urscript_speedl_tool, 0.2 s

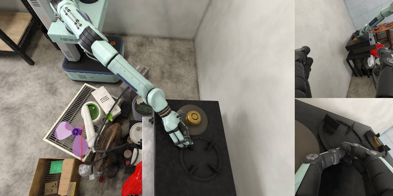R 231 742 100, 62 43 -66, -43 -52 -74, 0, tips 0 -7 175, 15 1 176, -15 7 178. L 78 470 1047, 34 7 -94, -88 38 -29, 152, tips 0 92 177, 15 -91 178, -15 -91 178. Camera 1481, 4 91 41, 100 -5 0

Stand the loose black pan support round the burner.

speedl(in_tool([-0.003, -0.001, -0.006, 0.01, -0.02, -0.03]), a=5) # right
rq_move(255) # right
set_thumb([0.000, 0.000, 0.000]) # right
set_index([0.000, 0.000, 0.000]) # right
set_middle([0.000, 0.000, 0.000]) # right
speedl(in_tool([0.000, 0.000, 0.000, 0.00, 0.00, 0.00]), a=5) # left
rq_move(0) # left
set_thumb([0.000, 0.000, 0.000]) # left
set_index([0.000, 0.000, 0.000]) # left
set_middle([0.000, 0.000, 0.000]) # left
